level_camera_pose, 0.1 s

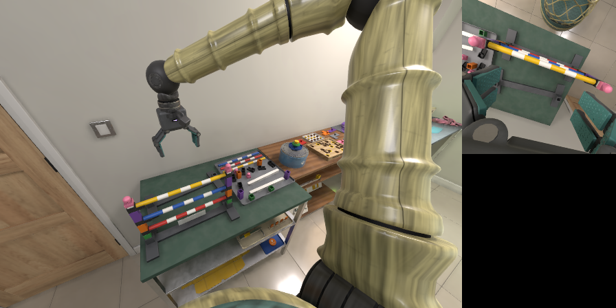R -186 304 468, 0 100 0, -86 0 -51, 112. Base. Camera 745, 0 57 82, 100 0 0
R454576367500600500414500449112 B500500500

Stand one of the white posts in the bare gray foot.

B545499476
